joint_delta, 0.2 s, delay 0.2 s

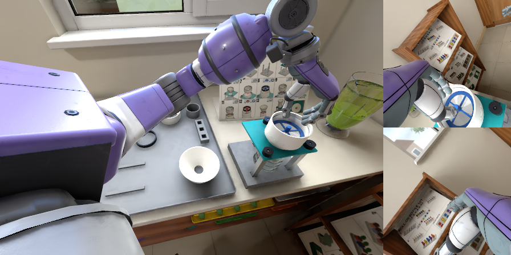R joints -38 16 4 130 67 41 43, 264 -315 94, 98 21 0, 21 -98 0, 96, tips 15 -12 123, 21 106 124, 4 106 125, -13 107 122. L joints 89 34 -34 102 78 -94 -17, 525 105 247, 4 2 -100, -38 93 1, 26, tips 15 -26 125, 21 -67 126, 4 -67 126, -13 -67 122. Torso joints 396. Base. Head 50 46. Camera 149 61 496, 45 53 -72, 76 -65 0

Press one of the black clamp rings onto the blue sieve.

R501500501499502498500500t500500500i500500500m500500500r500500500 L501498498498498500500500t500500500i501500500m500500500r500500500 B514483542
